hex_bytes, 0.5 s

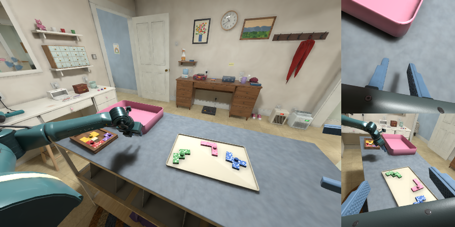R 294 164 145, -65 28 71, 61 -38 70, 110. L -190 406 503, 9 85 52, 99 0 -16, 35. Base. Camera 488, 0 48 88, 100 0 0

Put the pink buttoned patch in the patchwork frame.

800800800800800800000851E2683B6CB81A9F8ADD800800800
